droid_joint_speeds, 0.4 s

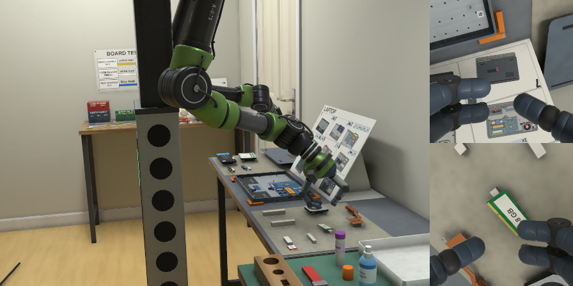R joints -21 -29 100 -53 -50 -97, 324 -216 871, 16 -7 -98, -83 53 -17, 26, tips 0 -22 129, 12 21 131, -12 21 131. L joints 5 -29 109 -58 -52 -77, 374 332 949, 43 14 -89, 24 94 26, 18, tips 0 19 129, 12 -17 131, -12 -17 130. Torso joints 830. Base. Camera -182 -1409 1327, 16 97 -20, 98 -17 -4

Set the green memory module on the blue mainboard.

[0.05, 0.04, -0.09, 0.23, 0.33, -0.79, 0.79, 0.000, 0.000, 0.000, 0.000, 0.000, 0.000, 0.000, 0.000, 0.000, 0.15, 0.07, -0.02, -0.12, -0.10, 0.28, 0.86, 0.000, 0.000, 0.000, 0.000, 0.000, 0.000, 0.000, 0.000, 0.000, 0.000, 0.000, 0.000, 0.000]
